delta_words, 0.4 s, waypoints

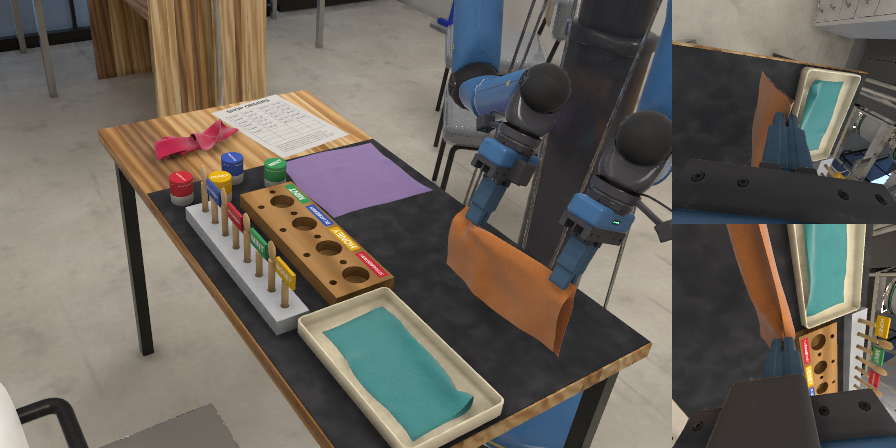R 264 612 957, -34 91 -22, -78 -41 -48, 2. L 361 611 801, -34 91 -22, -78 -41 -48, 2. Base. Camera 790, 3 56 83, 100 -6 0

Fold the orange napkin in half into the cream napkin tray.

R left 42 up 8 near 22 tipnear 1 tipleft 3 open 3 L left 42 up 8 near 23 tipnear 2 tipleft 3 open 2 B500500500
